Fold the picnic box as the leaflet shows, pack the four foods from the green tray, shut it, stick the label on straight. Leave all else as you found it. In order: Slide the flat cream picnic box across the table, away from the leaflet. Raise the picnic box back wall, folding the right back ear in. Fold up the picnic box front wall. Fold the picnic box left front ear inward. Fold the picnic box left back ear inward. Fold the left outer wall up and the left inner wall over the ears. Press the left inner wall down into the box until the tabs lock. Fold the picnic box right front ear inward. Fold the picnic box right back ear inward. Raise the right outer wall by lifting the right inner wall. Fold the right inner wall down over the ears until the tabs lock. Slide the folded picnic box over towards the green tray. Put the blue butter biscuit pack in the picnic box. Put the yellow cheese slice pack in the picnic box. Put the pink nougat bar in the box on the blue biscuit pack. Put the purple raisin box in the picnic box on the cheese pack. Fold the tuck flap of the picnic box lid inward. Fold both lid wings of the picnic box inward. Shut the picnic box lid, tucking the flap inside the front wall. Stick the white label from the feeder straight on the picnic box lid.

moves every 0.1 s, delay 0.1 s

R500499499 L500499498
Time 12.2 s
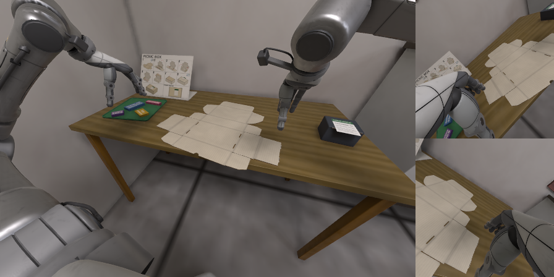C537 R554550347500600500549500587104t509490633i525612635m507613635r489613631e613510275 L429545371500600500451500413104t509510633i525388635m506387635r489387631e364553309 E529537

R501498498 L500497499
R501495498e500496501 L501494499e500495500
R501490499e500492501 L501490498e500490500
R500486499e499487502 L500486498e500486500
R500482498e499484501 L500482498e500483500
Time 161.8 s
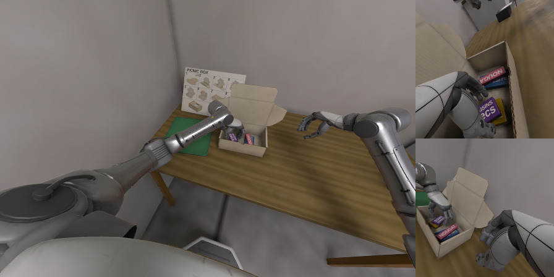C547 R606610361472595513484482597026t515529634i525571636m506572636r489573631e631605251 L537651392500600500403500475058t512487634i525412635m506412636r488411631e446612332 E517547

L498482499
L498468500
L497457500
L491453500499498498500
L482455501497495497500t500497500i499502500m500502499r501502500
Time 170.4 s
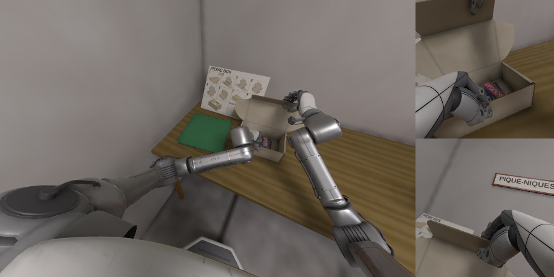C547 R588590389484566574530432567013t516537633i524566635m506567636r488568632e605624262 L565644367538592494461511409000t517459634i527445636m505444635r488445631e453624319 E517547

R505472481491499503500i501504500r500504500 Li499497501m500499500r500499500
R512476478492500503500r500501500 Lt500500499i500495501m500499500r500499500
R520486481491501504500m500500499 L499497499t500502500i500493501m500497500r500497500
R531501492488501506500 L499490499t499506500i500491499m500492500r500492500
R540514502486501508500 L499483500t499508500i500486498m500489500r500489500
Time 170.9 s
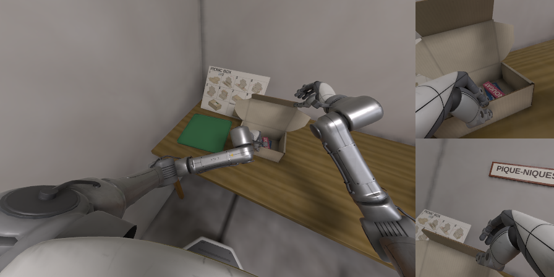C547 R595581381479576561535448578026t515530634i525572635m507572635r488573632e619611264 L565643367538592494461511409004t517462634i524441637m505441635r488441632e454624319 E517547

R543521507484502509500 L499477500t498509500i500488498m501489500r500488500
R544523508484502509500 L498472500t499505500i500493499
R542521507485502508500 L493471505i500498500
R538520506486502507500 L486471511500500499500e492487515
R528514504490502505500 L476473519499500498500e482487516
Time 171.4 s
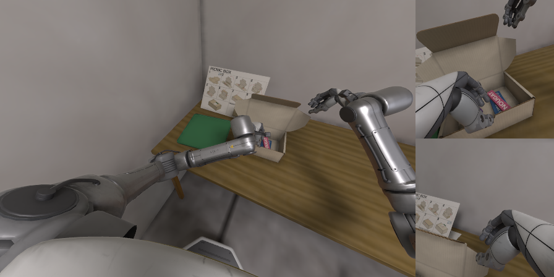C547 R618594384466586537543479588026t515530634i525572635m506572635r488573632e628600264 L563630368538592495461511409026t515471634i524428635m506429635r488428632e454620323 E517547

R517508503494501503500 L467476526499500498500e476487514
R507503501497501501500 L463476530500499498500e473486513
L462476530500499498500
L462476531499499497500
L463477532
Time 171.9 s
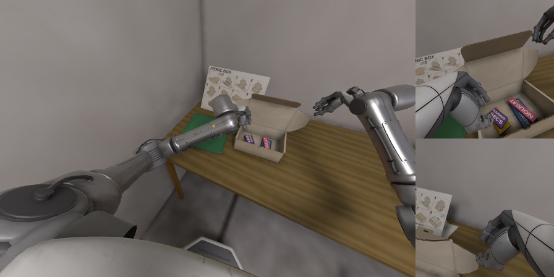C547 R625597384462587531545489588026t515530634i525572635m506572635r488573632e630595266 L547618382542591494462512408026t515471634i524428635m506428635r488428632e441613331 E517547

L470478535500499498500
L479477538500499498500
R499499499 L489478542499498498500
L498479544499498498500
L504479545
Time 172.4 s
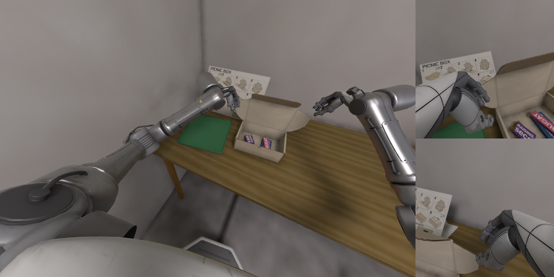C547 R625597384463588531546488588026t515530634i525572635m506572635r488573632e630595266 L534605405546589493464511407026t515471634i524428635m506428635r488428632e434602338 E517547

L506480542500498498500
L505486531
L503491519
L501495509
hold
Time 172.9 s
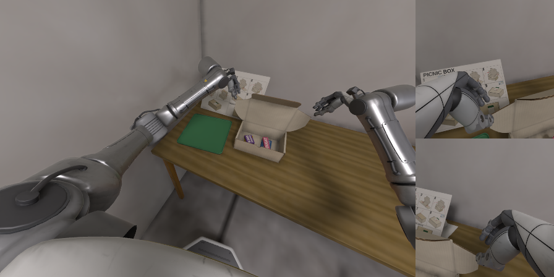C547 R625597384463588531546488588026t515530634i525572635m506572635r488573632e630595265 L537598422548588493466511407026t515471634i524428635m506428635r488428632e443590345 E517547

hold
hold
hold
R493504496500502500500t500502500m500499500r500497500 L499504495500498500500t500498500i500501500m500501500r500502500
R488510494501504499500t501505500i500497500m500496500r500495500 L500510491501497499500t501495500i500504500m500504500r500505500
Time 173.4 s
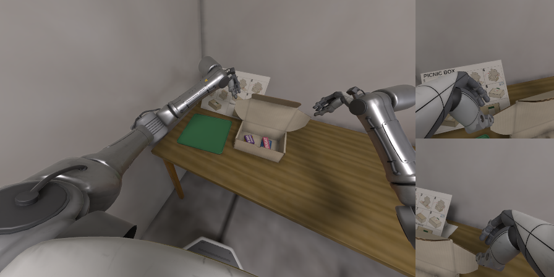C547 R625598384463587531546488588026t515530634i525572635m506572635r488572632e630595265 L537598423548588494467512406026t515471634i524428635m506428635r488428632e444590345 E517547

R487516498 L505516492
R489519505500501500500i500497500m500497500 L509520495i500504500m500503500
R491520507t500501500i500501500m500501500 L510520498t501492498i500503499e509505498
R492518506t500507498i499497499m500498499r500496500 L509517499t500500501i501500500r500502500
R493510503t500501500i500500501m500499500r500498500 L505510499t500499501i500502501m500504501r500505500
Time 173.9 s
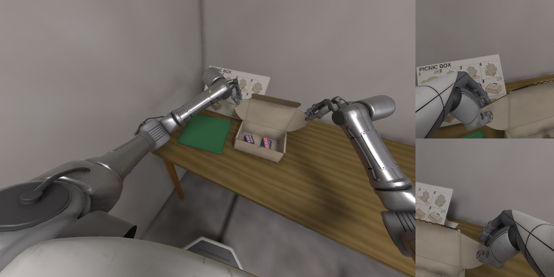C547 R620606385464588532549488586018t516535634i525569635m506568635r488568632e626602265 L541606420549587496469512406015t516464634i524433635m506433635r488433632e445595342 E517547

R497503500t500502501i500497501m500496501r500495500 L501504498t500499501i500502501m500504500r500506500
R498499499501501500500t500501501i500497501r500494500 L499500497500499500500t501495500i500505500m500505500r500506500
R497499497501504500500t501504500i500494500m500495500r500494500 L498499496500496500500t501494500i500506500m500506500r500506500
R495499493501510501500t501505500i500494500m500494500r500493499 L497500492500490498500t501495500i500506500m500505500r500501500
R492499490502515502500t501504500i500494500m500494500 L497500488500485496500t501495500i500506500m500506500
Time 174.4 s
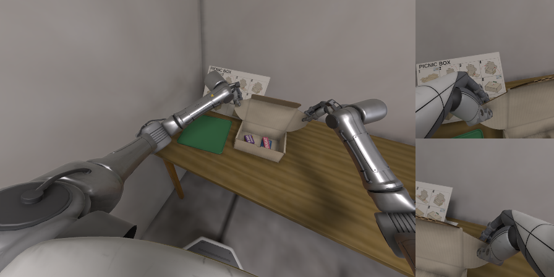C547 R618609386466587535553487584007t517540634i525564636m506562635r488560632e624604265 L542609419549587498473512404004t517459635i525439636m506440636r488441632e446597341 E517547

R490500488503518503500t500499500i500494500m500494500r500499499 L497499485500482496500t501494498i499504499m500502499r501502499
R489500488502519504500t500504499i500495499m500499499r501498499 L498500484499481496500t502480492i498510495m500506496r501505498
R489500490501518505500t502519493i498491496m500496497r501496498 L499500485497481496500t504468484i497516492m499510494r500507497
R489501491499518506500t504532486i497486493m499493496r500494498 L500500486495482496500t505464481i497517492m499511494r500508497
R488501492498517508500t505537481i496483491m499490495r500492497 L502500487493483496500t504464481i496517492m499512494r500507497
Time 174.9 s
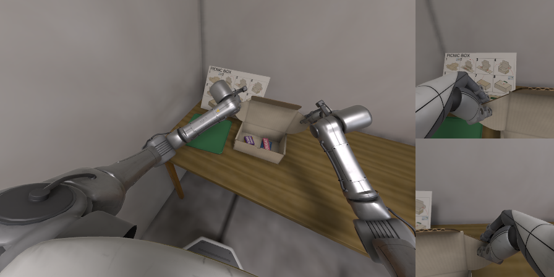C547 R615610381473584548578490562000t517542634i524556635m507558635r489560632e616615263 L541610413553584513508510401000t517456634i526444635m506441635r488440631e450608334 E517547

R487501493498517509500t504535482m499489495e482506513 L503500487492483495500t504465481
R486501495499517509500t504535482 L504500486493483494500t504465481
R484500496500517508500t504535481 L506500485494483494500t505464481r500504498e515502496
R482500497502517507500t505536481 L509500485496483493500t505464481i491517491m500510495r500503499e508497502
R479501498505517506500t505536481i491483491m500492496 L511500485498483492500t505464481i491518491r500502500e506495503
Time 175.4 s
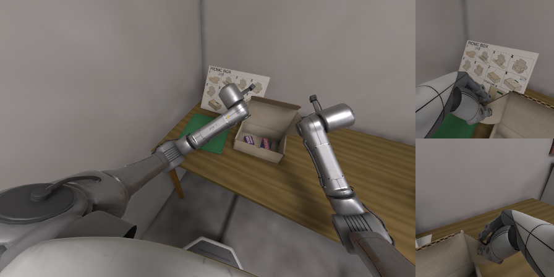C547 R609610377477580555594504533000t517543634i530555635m506556634r489556631e606620268 L542610407556580521540496408000t517456634i530444635m506443634r488443630e459612329 E517547

R476502499507517505500t505536481i491481490r500497499 L514501483501483492500t505464481i492520490r500501500e510497499
R475503499508516503500t505536481r500498499 L515503481503484492500t505465481i495522489m499509496r500501500e516504492
R476509494509512501500t505535481i494478488 L511509478505488493500t505465481r500502500e511514485
R478516488510507499500t504535482r500498499 L506515475508493494500t505465481e500521481
R480523483511502497500t504534483r500499500 L500521473511498494500t505465481i496523489
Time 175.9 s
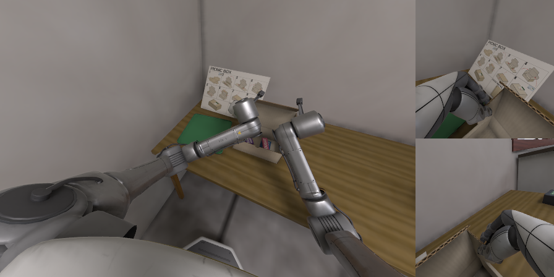C547 R600612375492570571600506505000t517544634i524560635m506557635r489553629e593627270 L546612399557570543564494424000t517456634i525440636m506443635r488446630e463615327 E517547

R484528480513499495500t504535481i497478490m500490495 L495527474512502493500t505465481r500502499
R487533481515498494500t504535481e497524449 L494531476514503493500t504466482
R489535483515498494500t504535481r500499500e499519450 L495532479514503493500t504466482
R492531487512497496500t504535482m499489494 L497527484512503494500t504466482
R494524492508497497500t504534482m499488494 L499520489508503496500t504466482
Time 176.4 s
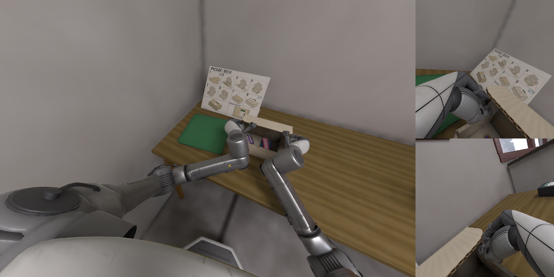C547 R596623366501551586600494502000t518544634i523560635m507558635r489552630e589639248 L543624389563551559566505425000t518456634i525439636m506442635r488448629e452629313 E517547

R496515497t504534482r500498499 L502511494504503498500t504466482i496525488
Rt504534482 L503504497t504466482i496524489
R498505501499498501500t504534482 Lt504466482
Rt504534482r500499500 Lt504466482i496525488
Rt504534482 Lt504466482i496524489
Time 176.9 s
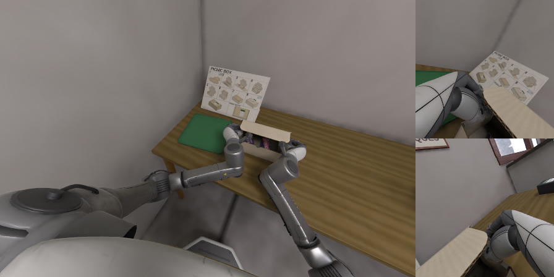C547 R595628364503543590600491502000t518544634i523560635m507559635r489551629e588642240 L542629387565543563566509425000t518456634i525439636m506442635r488448629e447633309 E517547

Rt503527488i499483493m499491496 Lt502474488i497518492m500508496
Rt501509497i500494498m500497499r500500499 L504500499t501491497i498506498m500503499
Rt500499500i499500500m500501500 Lt500501500i499500500m500499500
Ri499500500r500501500 Li500499500r500499500
R499502501i499500500m500501500r500501500 L502499499m500499500r500498500
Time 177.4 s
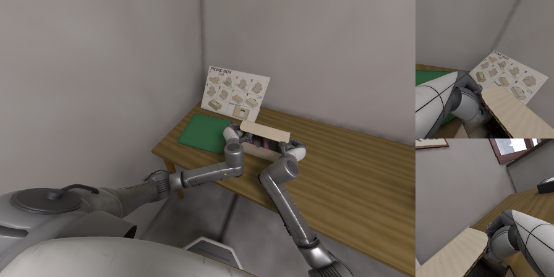C547 R594628364502544590600491502003t517542634i523563636m507559636r489552629e587642240 L542629387565544562566508425003t517458634i524436636m506441636r488448629e447633309 E517547

Rt500499500i499500500m500501500r500502500 Lt500500499m500499500
Rt500497500i499501499m500503500r500504500 Lt500503500i500499500m500497500r500496500
Rt499492500i500505499m500508500r500510501 Lt499508500i499496499m500493500r500490501
Rt499491500i501508498m500509499r500513502 Lt498511500i499493498m500491500r500486502
Ri502508499m500506500r500511502 Lt499508500i500494498r500489502
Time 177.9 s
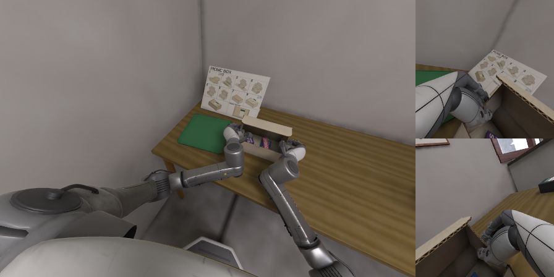C547 R594629364501544590600492504010t517539634i523566636m507564636r489557629e588642239 L542629386566544561565508424010t517461634i525432637m506437636r488442629e447633309 E517547

Ri502504500r500508501 Lr500494501
Ri501499500 Lr500497501
Ri500497501m499500500 Li500502500
hold
R499499498 L499499499i500503501
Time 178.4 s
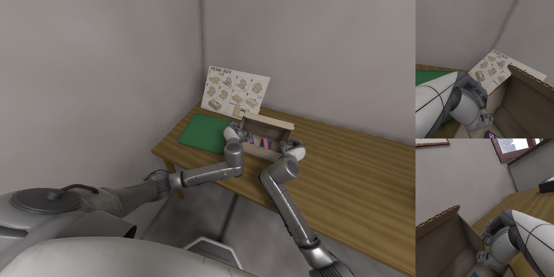C547 R594629364500544590600492504022t516532634i525571635m507570635r489570631e588642239 L542629386566544561564508424024t515469634i525426635m506431636r488430632e447633309 E517547

R499499494i500499500 L497499495e496499501
R498499488 L493499491i500503500
R497498481500499500500 L489498485500501500500
R498498477499498499500t500497501i500502500m500502500r500502500e507501481 L486497482499502501500t500502500i500500499m500497499r500497500
R506497477496494497500t499494501i500505500m500505500r500506500 L484493485498505504500t499505500i500494500m500494500r500494500
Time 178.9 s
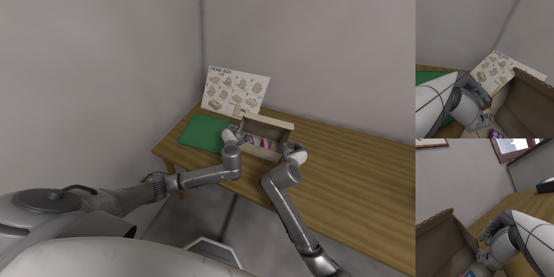C547 R593629357500545589600492505022t516532634i525570636m506570635r489570631e587643235 L539629382566544560564508423023t515469634i525429635m506431636r488430632e444634307 E517547

R514496480494489495500t499491500i500508500m500509500r500509500 L484489489497508507500t499508500i500490500m500491500r500491500
R519494482492486494500m500507500 L486484493496512510500t498510500i500489500m500490500r500490500e475488515
R522494484492485494500r500503500 L486482495495514511500t498511500i500489500m500489500r500490500e473482522
R521495490492485494500 L486480496495514511500t498511500i500489500m500489500r500490500e474479523
R518497497493484493500 L487480496495514511500t498511500i500489500m500489500r500489500e478477523
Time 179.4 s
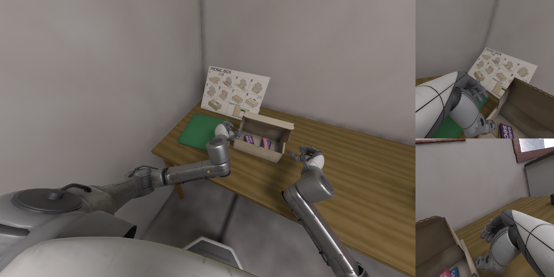C547 R602627348485556581595484528040t514523634i525578636m506579635r488579631e605636222 L531622377568559543546511412051t513483634i525414635m507416635r488415632e431630312 E517547

R515500507495483493500t499496500i500504500m500503500r500504500 L491478496495514511500t498510500i500490500m500490500r500489500e483474526
R513503515497483493500t499493500i500507500m500507500r500507500 L496475497496514511500t498510500i500490500m500490500r500489500
R512505520498483493500t498491500i500510500m500510500r500510500 L501473499496514512500t498509500i500491500m500490500r500491500
R511506523498482493500t499491500i500509500m500509500r500509500e528471513 L505471499497514512500i500495500
R511506524499482494500e527469518 L508469499497515511500m500497500
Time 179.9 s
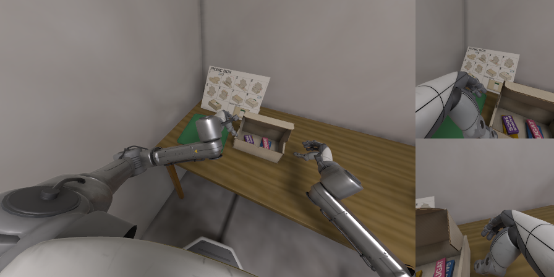C547 R609630354469565569578476558057t513515634i525587636m506588636r488588631e626620220 L529610374562576520519511402084t510499634i525398635m507399635r488398632e423616326 E517547

R511506524499483494500 L509468499497515511500
R510506523498483493500m500501500 L509469499497514511500
R510505524498482493500 L510470499497514511500e511459526
R510505524498482493500 L514473498498514511500e515460523
R510505524498483493500 L521477497498514510500e522465520
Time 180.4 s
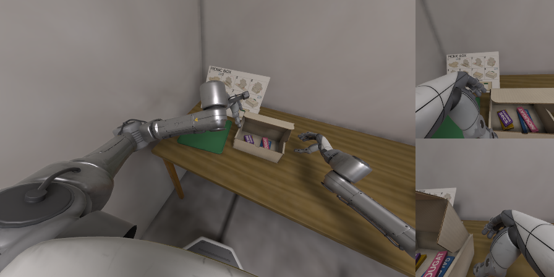C547 R613634365457571556553470579065t512510634i525591636m506591635r488592631e638602231 L533596373549587502492507401087t510500634i525397635m507397635r488397632e427595341 E517547

R510506524499483493500 L531485495498512509500
R509506525499482493500 L540491493499511508500
R509505525498483493500 L547496492500511507500
R509505524498484493500 L550499491500511506500
R502507521498486494500 L551500490500511506500
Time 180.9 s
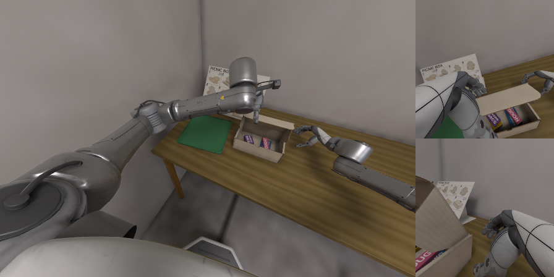C547 R619638379451579536518468593065t512510634i525591636m506591635r488592631e643580252 L554590370531595489466500406087t510500634i525397635m507397635r488397632e445580349 E517547

R492510519498490495500 L551500491500510505500e549480499
R482514516499495497500 L550500491500509505500
R476516513500498498500 L545500491500509505500
R479513508 L533500493501507503500
R485508504500500500500 L521500496501504501500
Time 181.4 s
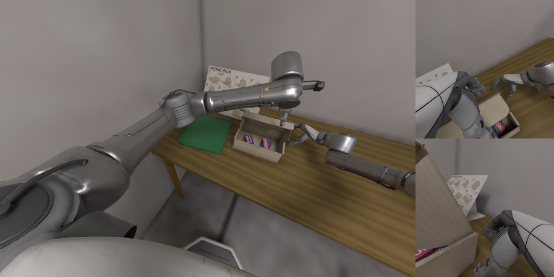C547 R612646388451582528503469595065t512510634i525591636m506591635r488592631e636576270 L580590364517597484449494414087t510500634i525397635m507397635r488397632e472570347 E517547

R491503501 L509500498
hold
hold
L498499499500500500500
hold
hold
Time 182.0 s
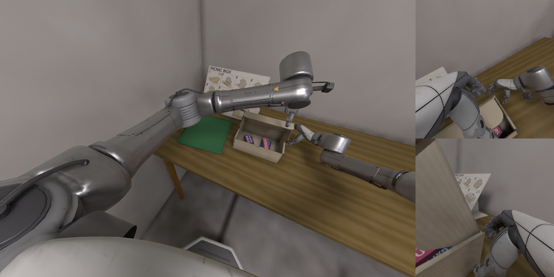C547 R610648389451582528503469595065t512510634i525591636m506591635r488592631e634579272 L584591364516597484448494415087t510500634i525397635m507397635r488397632e477568346 E517547

R498499498 L498501499
R497499496 L498505499501500499500
R495499493500501500500 L497510498502501499500
R493499490500502500500 L496514498502501499500
R493500489 L496517498502501499500
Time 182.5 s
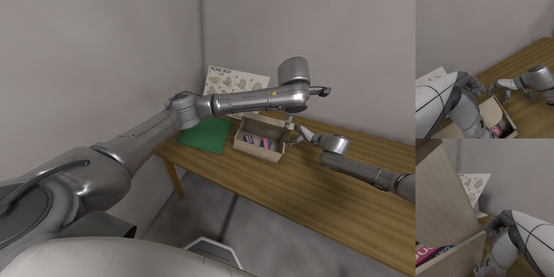C547 R609648387451582529504469595065t512510634i525591636m506591635r488592631e635579270 L584594364516598485447496415087t510500634i525397635m507397635r488397632e476570346 E517547

R492500490500501500500 L497518497503501499500
R494500492500501500500 L496519497503501499500
R496499495 L496519498502501498500
R497499497 L496518498503501498500
L496519496504501498500
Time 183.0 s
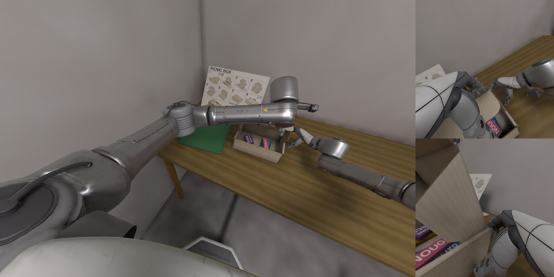C547 R606648384452582530506469595065t512510634i525591636m506591635r488592631e637582265 L583604363518598490445502416087t510500634i525397635m507397635r488397632e473578345 E517547

L495519494508500497500e490516497
L494518492511500495500i500501500
L494518490513500493500
L495519490514500493500m500501500
L497519494514500493500i500502500m499502500
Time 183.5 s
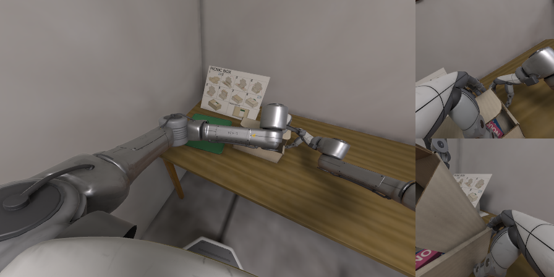C547 R606648384452582530506469595065t512510634i525591636m506591635r488592631e637582265 L581614361527596509446523419088t510500634i525396635m507396635r488397632e467588343 E517547

L499519499514500493500
L501518505511500495500
L503516509507500496500i499502501
L505514513m500502500e502503497
L505514516498500501500t500498500
